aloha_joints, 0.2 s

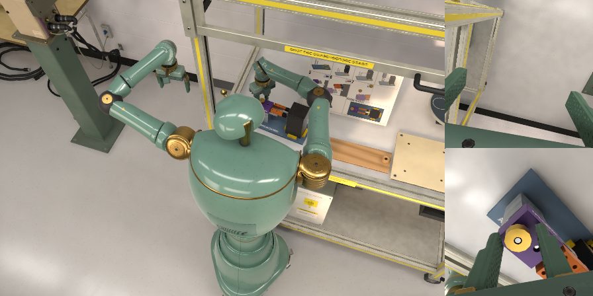R joints 96 -1 -98 66 -115 101 -10, 493 43 134, -1 -1 -100, 71 -70 0, 37. L joints 154 76 -132 115 153 -125 80, 351 397 289, 0 0 -100, 0 100 0, 110. Torso joints 427. Base. Camera -640 -198 1539, 50 21 -84, 28 -96 -7
[2.683, 1.329, -2.297, 2.013, 2.668, -2.187, 1.398, 1.00, 1.677, -0.018, -1.715, 1.150, -2.012, 1.765, -0.182, 0.34, 0.427, 0.000, 0.000, 0.000]

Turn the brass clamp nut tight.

[2.684, 1.329, -2.297, 2.014, 2.668, -2.187, 1.398, 1.00, 1.701, -0.018, -1.755, 1.160, -1.958, 1.718, -0.629, 0.34, 0.427, 0.000, 0.000, 0.000]
